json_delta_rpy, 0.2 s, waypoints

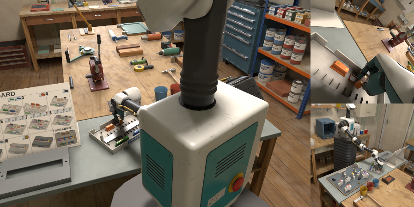R 694 -217 33, 8 -8 -99, 99 14 7, 0, tips -1 40 121, 19 51 123, 6 45 62, -10 43 56, -22 42 51. Base. Camera -277 307 812, 66 -52 -53, -62 -78 -1

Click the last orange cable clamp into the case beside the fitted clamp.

{"arm": {"position": {"x": 0.2, "y": -0.3, "z": 7.3}, "rotation": {"roll": 0.0, "pitch": 0.1, "yaw": 0.0}, "thumb": {"thumb_x": 17.8, "thumb_y": 21.6, "thumb_z": -7.2}, "index": {"index_x": 1.1, "index_y": -15.1, "index_z": -7.4}, "middle": {"middle_x": 0.0, "middle_y": 0.0, "middle_z": 0.6}, "ring": {"ring_x": -0.1, "ring_y": 0.3, "ring_z": -0.2}, "little": {"little_x": 0.6, "little_y": -0.5, "little_z": 0.3}}}
